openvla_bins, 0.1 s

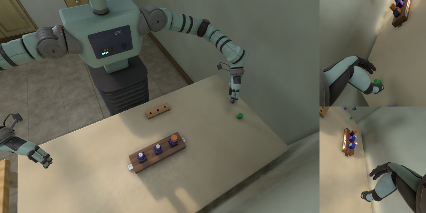R -393 183 493, 13 81 57, 94 9 -33, 45, tips 13 10 105, 21 67 105, 5 68 105. L 379 -52 784, 13 67 73, 8 -74 67, 38, tips 13 -14 104, 20 -65 105, 5 -65 105. Base. Camera 724, 1 -55 -83

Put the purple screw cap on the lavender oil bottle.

128 128 128 128 128 128 142 128 128 128 128 128 128 128 128 128 141 123 137 136 113 122 122 128 128 128 128 128 128 128 128 128 128 128 128
